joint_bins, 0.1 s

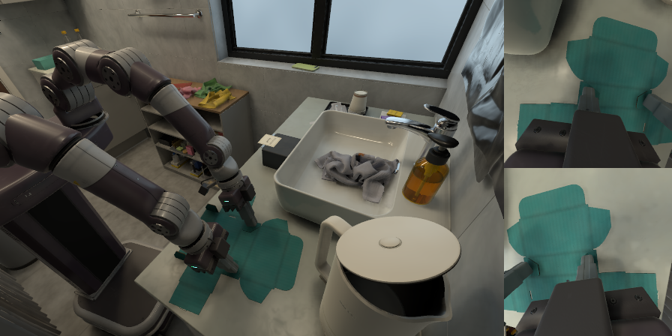R joints -12 62 13 63 7 18 6, 643 -58 20, 38 12 -92, 1 -99 -12, 0. L joints -8 58 22 56 16 20 -9, 648 81 20, 38 -15 -91, -8 -99 13, 0. Torso joints 701. Base. Camera 816 -294 559, -28 71 -64, 95 31 -7

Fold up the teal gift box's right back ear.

128 128 128 128 128 128 128 1 128 128 128 128 128 128 128 0 128 128 128 128
